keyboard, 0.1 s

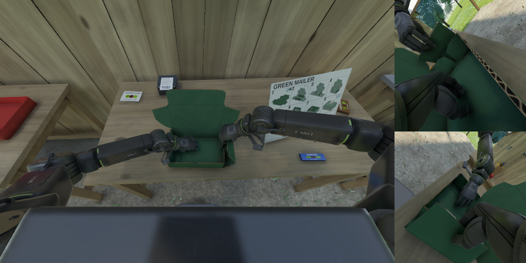R 126 535 284, 12 98 14, -99 10 10, 3, tips 11 24 105, 17 39 102, 4 40 103, -11 41 102, -22 46 93. L -39 636 291, 6 98 20, -99 10 -14, 24, tips 12 -19 105, 18 -56 106, 4 -55 105, -11 -57 102, -23 -58 91. Base. Head 0 58. Camera 1473, 0 85 53, 100 0 0

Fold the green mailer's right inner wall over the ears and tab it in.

R> a14 f1 l2 x3 L> z6 thumb 0 -1 0
